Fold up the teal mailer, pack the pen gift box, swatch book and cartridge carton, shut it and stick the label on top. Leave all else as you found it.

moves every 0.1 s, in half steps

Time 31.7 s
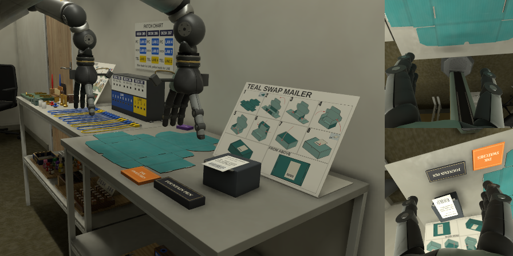C513 R499548453499600499451500587126t500425645i523574647m500574647r477574647e454461396 L410552538500600500550500413126t500576645i523426647m500426647r477426647e349457574

R497498499 L497498499
R497492499 L497492499
R497478499e501484506 L497478499e504482498
R497462499e501466506 L497462499e504466498
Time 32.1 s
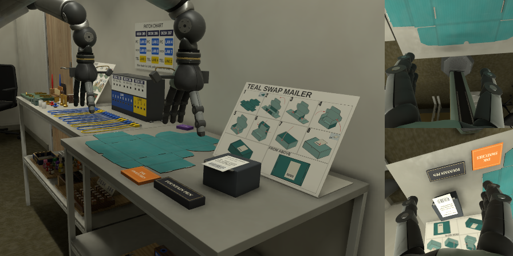C513 R499545453499600499451500587126t500425645i523574647m500574647r477574647e454459396 L410549538500600500550500413126t500576645i523426647m500426647r477426647e348456574

R497450499e501456506 L497452499e504458498
R497452499e502460508 L497454499e504458498
R497458499e502460508 L499458498e504460500
R497474499e505468506 L497472499e507468501
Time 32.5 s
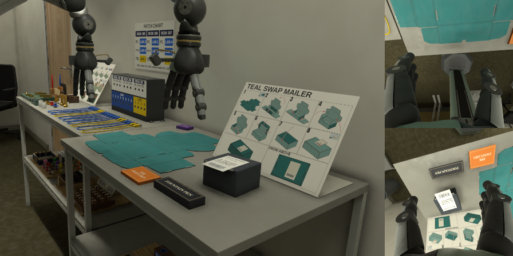C513 R499535453499600499451500587126t500425645i523574647m500574647r477574647e454450396 L410539538500600500550500413126t500576645i523426647m500426647r477426647e348446574

hold
hold
hold
hold
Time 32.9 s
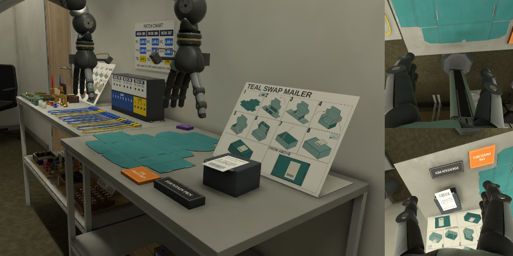C513 R499535453499600499451500587126t500425645i523574647m500574647r477574647e454448396 L410539538500600500550500413126t500576645i523426647m500426647r477426647e349444574

R497496499 L497498499
B498501503
B492503516
B484506534
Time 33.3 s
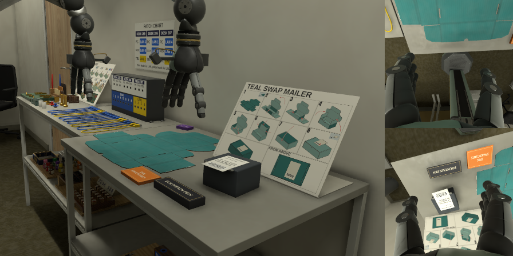C513 R498536458499600499448500585126t500425645i523574647m500574647r477574647e454448397 L406539540500600500553500415126t500576645i523426647m500426647r477426647e345444574

B477508547
B476509547
B481507537
B490504520
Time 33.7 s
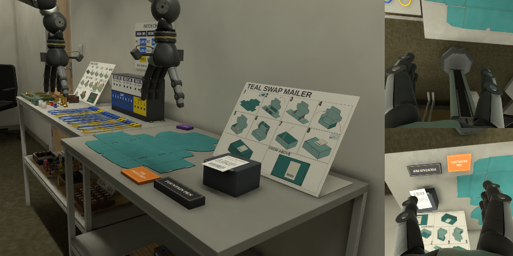C513 R482534477500600499438501578126t500425645i523574647m500574647r477574647e449448412 L381539547501600500563499422126t500576645i523426647m500426647r477426647e318444573

hold
hold
hold
hold
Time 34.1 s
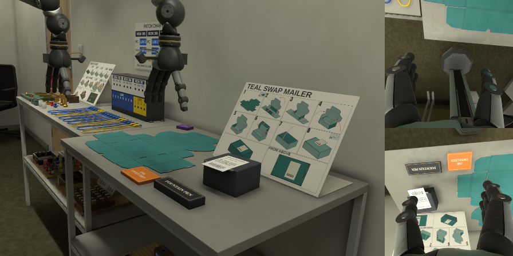C513 R486536477499600499438500578126t500425645i523574647m500574647r477574647e449448413 L384540547500600500563500422126t500576645i523426647m500426647r477426647e317445573

hold
hold
hold
hold
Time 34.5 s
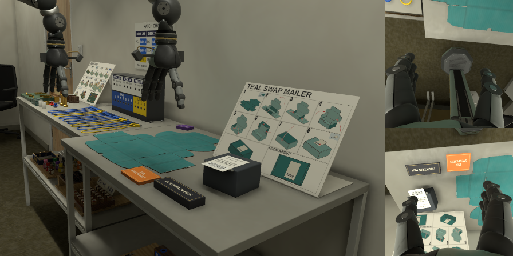C513 R484535477499600499438500578126t500425645i523574647m500574647r477574647e449448413 L382539547500600500563500422126t500576645i523426647m500426647r477426647e316444573

hold
R486524503496500497500 L513504513500470500500t500499500i500501500m500501500r500501500
R467550505492500493500 L528510529500436500500t500495500i500505500m500505500r500505500
R453580510487500488500 L540516540500414500500t500492500i500508500m500508500r500508500
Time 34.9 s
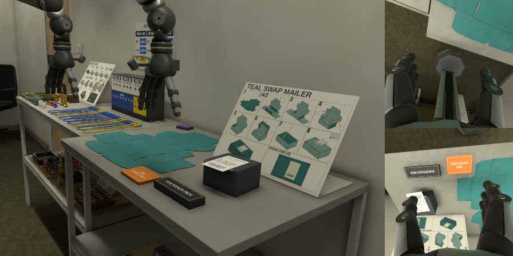C513 R480543477503600495438506578126t500425645i523574647m500574647r477574647e450450414 L387541551500600500584500445126t500573645i523429647m500429647r477429647e319446573

R447598515484500486500 L545520545500404500500t500490500i500510500m500510500r500510500
R443606515484500486500e507538564 L547520546500400500500t500490500i500510500m500510500r500510500e540524500
R446600513487500487500e503538568 L547518546499400503500t500491500i500511500m500511500r500511500e543524496
R457574508490500489500 L545518545496402504500t500492500i500511500m500511500r500511500e544532498
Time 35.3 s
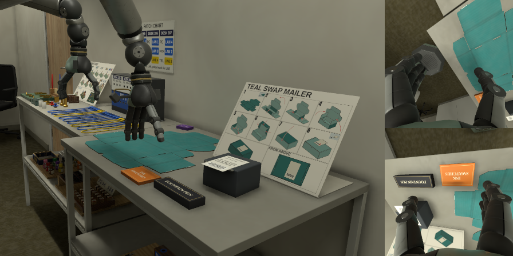C513 R469565480513598483439521576126t500425645i523574647m500574647r477574647e451457426 L398545561499600498599502516102t500562645i523442647m500442647r477442647e327452573

R470550506492500493500 L545518545489404505500t500494500i500511500m500511500r500511500e542528495
R486522503 L542516544483412506500t500494500i500511500m500511500r500511500e540522491
R495506498 L538514541477422507500t500493500i500511500m500511500r500511500
L533514535470432506500t500492499i500511500m500511500r500511500
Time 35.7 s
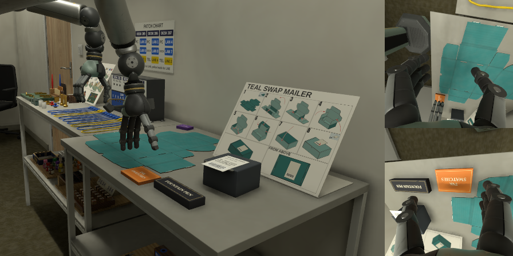C513 R467569481515597481440524576126t500425645i523574647m500574647r477574647e451461431 L407549570499598481570514570083t500555646i523455647m500455647r477455647e335458573

L528512529465444506500t500491499i500505500m500505500r500505500
L523512529461450506500t500491500i500505500m500505500r500505500
L521510525460456504500t500490500i500504500m500504500r500504500e541542488
L519510524462458504500t500490500e540542487
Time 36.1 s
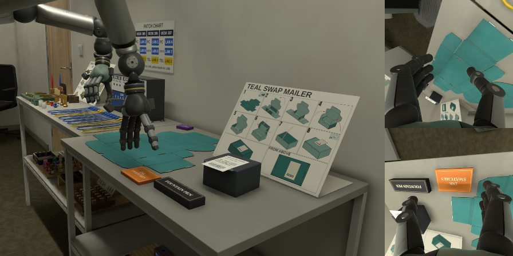C513 R467569481515597481440524576126t500425645i523574647m500574647r477574647e451461431 L413551576506588454539541582067t500545645i523461647m500461647r477461647e341468572

L519508524462460504500t500494499i500505499m500505499r500505499e544548485
L520510521459458503500t500501500i500501500m500501500r500501500e544562480
L520510521459458503500t500499500
L517510521460458504500t500498500
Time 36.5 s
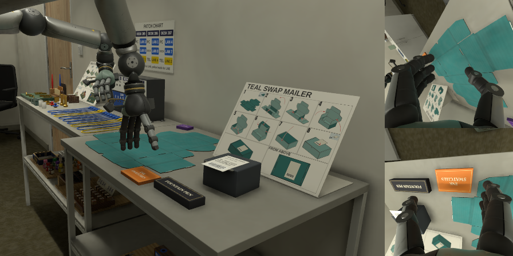C513 R467569481515597481440524576126t500425645i523574647m500574647r477574647e451461431 L418554581521571433513566574062t500542645i523463647m500463647r477463647e349480570

L517510521460458504500
L518510518461458502500e502574499
L518512518459456503500e491572504
L516512519460456504500e491568500
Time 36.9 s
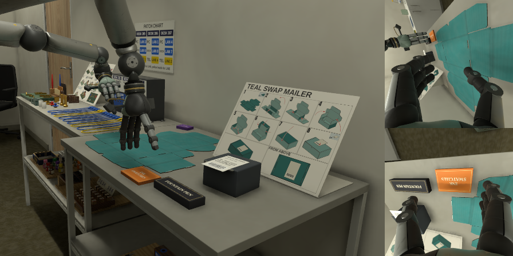C513 R467569481515597481440524576126t500425645i523574647m500574647r477574647e451460431 L423556586542550424490585551060t500540645i523462647m500462647r477462647e350494570

L515512517460458504500e488562499
L513508513466464504500e488548499
L509504509476474501500e489532501
L504502503488486499500e494518501
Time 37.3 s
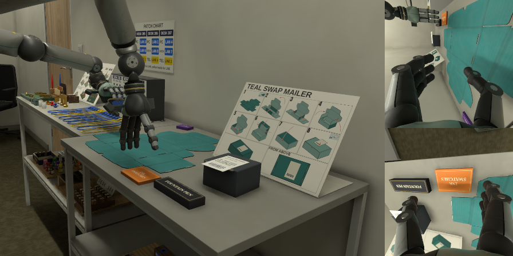C513 R467569481515597481440524576126t500425645i523574647m500574647r477574647e451460431 L427557589558534426479594527060t500540645i523462647m500462647r477462647e347504570

hold
hold
L497496495
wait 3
R496498497
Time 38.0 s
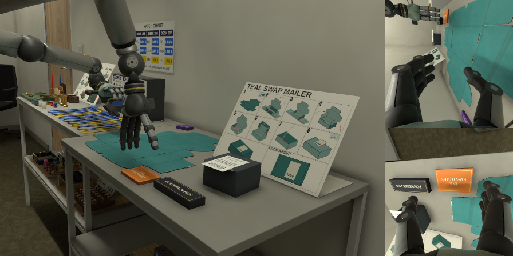C513 R467569481515597481440524576126t500425645i523574647m500574647r477574647e451460431 L427558590559534427479594527060t500540645i523462647m500462647r477462647e346504570

hold
R498496496
hold
hold
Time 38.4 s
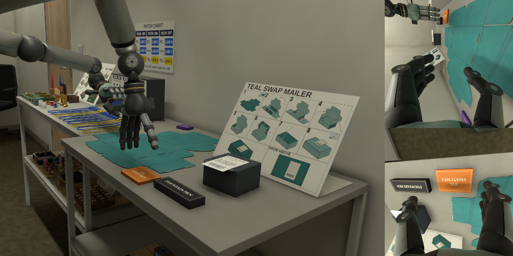C513 R467569481515597481440524576126t500425645i523574647m500574647r477574647e451460431 L427558590559534427479594527060t500540645i523462647m500462647r477462647e346504570

R499526498
R500552496
R503558492
R506550490
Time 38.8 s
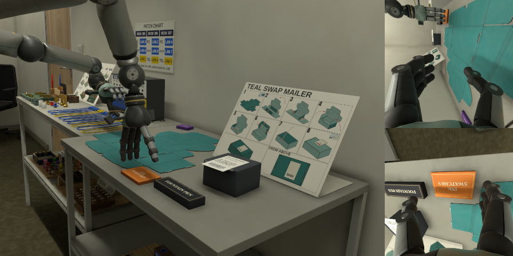C513 R467579480515597481440524576126t500425645i523574647m500574647r477574647e452466432 L427558590559534427479594527060t500540645i523462647m500462647r477462647e346504570

R510538484
R513524478
R517512471
R521502467e512518470
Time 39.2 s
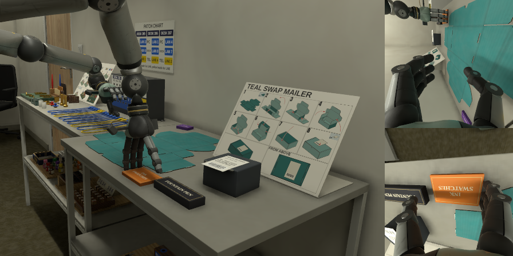C513 R471584475515597481439524576126t500425645i523574647m500574647r477574647e454470430 L427558590559534427479594527060t500540645i523462647m500462647r477462647e346504570

R525498465
R525500465
R525498465
R525498465
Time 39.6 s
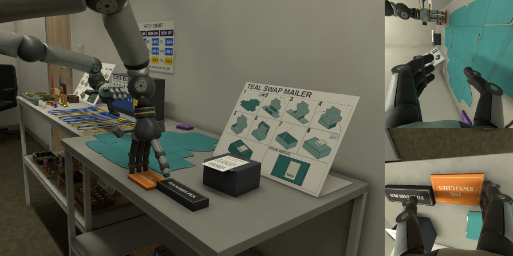C513 R476584468515597481439524576126t500425645i523574647m500574647r477574647e456471422 L427558589559534427479594527060t500540645i523462647m500462647r477462647e346504570

R523498466
R523498466
R522498469
R520498472
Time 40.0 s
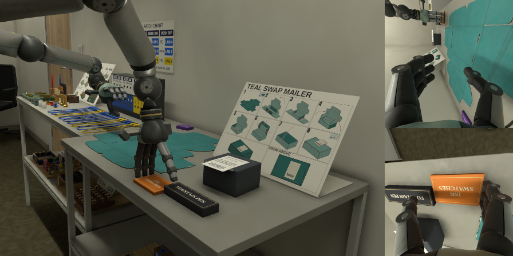C513 R482584461515597481439524576126t500425645i523574647m500574647r477574647e457471416 L427557589559534427479594527060t500540645i523462647m500462647r477462647e346504570

R512498483
hold
hold
hold
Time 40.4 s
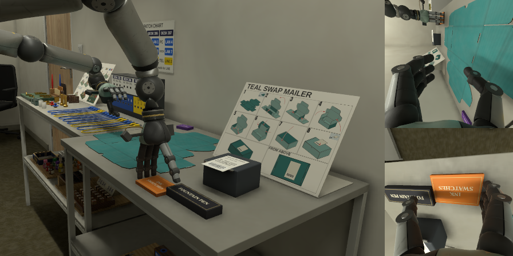C513 R483584460515597481439524576126t500425645i523574647m500574647r477574647e457471414 L427558589559534427479594527060t500540645i523462647m500462647r477462647e346504570

hold
R488478513
R478460531
R467454559503500501500
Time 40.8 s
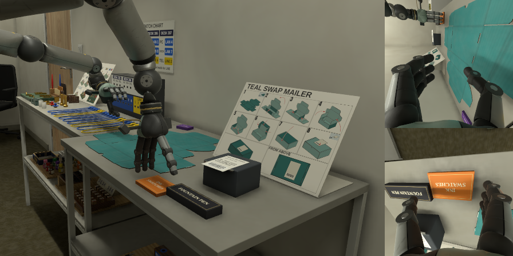C513 R480579464515597481439524576126t500425645i523574647m500574647r477574647e456469416 L427557589559534427479594527060t500540645i523462647m500462647r477462647e346504570

R461462578504500503500
R456474596505500506500
R454488604508500507500
R454496608510500506500
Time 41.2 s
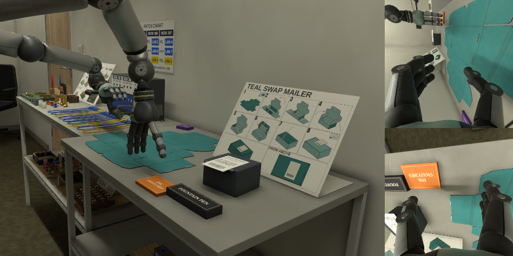C513 R471574486511598486439518577126t500425645i523574647m500574647r477574647e454469429 L427558590559534427479594527060t500540645i523462647m500462647r477462647e346504570

R453496606510500506500
R453496606510500506500e471510581
R453496606510500506500
R453494606508500507500
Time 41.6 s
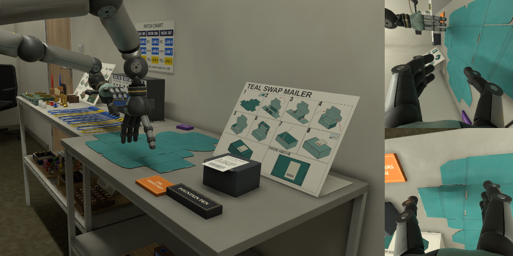C513 R461574510506600492438510578126t500425645i523574647m500574647r477574647e448471446 L427558590559534427479594527060t500540645i523462647m500462647r477462647e346504570

R454496606509500509500
R457496602510500506500
R458496595510500506500
R468496570
